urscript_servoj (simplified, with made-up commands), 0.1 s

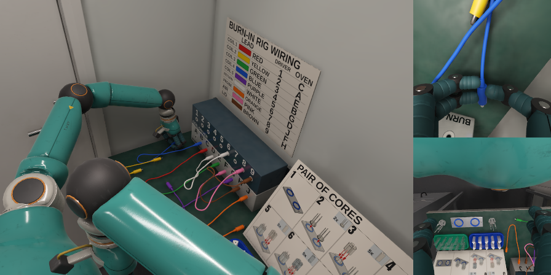R joints 156 56 -54 124 147 -98 26, 198 -63 326, 0 0 -100, 0 100 0, 126, tips 0 -75 146, 12 74 147, -12 74 147. L joints 120 89 -111 74 111 -63 -68, 576 512 16, 14 1 -99, -29 95 -4, 5, tips 0 12 128, 12 -9 129, -12 -11 130. Torso joints 367. Base. Camera 168 -317 840, 43 63 -64, 85 -52 6
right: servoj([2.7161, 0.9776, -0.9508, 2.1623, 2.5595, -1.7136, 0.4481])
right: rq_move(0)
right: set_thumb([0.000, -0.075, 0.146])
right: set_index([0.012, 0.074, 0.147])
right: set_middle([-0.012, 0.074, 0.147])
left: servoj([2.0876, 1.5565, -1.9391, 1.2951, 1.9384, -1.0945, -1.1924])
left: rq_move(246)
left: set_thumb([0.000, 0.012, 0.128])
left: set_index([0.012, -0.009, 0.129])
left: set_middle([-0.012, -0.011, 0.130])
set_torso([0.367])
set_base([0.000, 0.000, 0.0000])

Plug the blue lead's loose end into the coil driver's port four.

right: servoj([2.7152, 0.9775, -0.9513, 2.1621, 2.5586, -1.7137, 0.4472])
left: servoj([2.1429, 1.5744, -1.8951, 1.2824, 1.9273, -1.1967, -1.2374])
left: rq_move(255)
left: set_thumb([0.000, -0.002, 0.120])
left: set_index([0.012, 0.000, 0.124])
left: set_middle([-0.012, 0.002, 0.124])
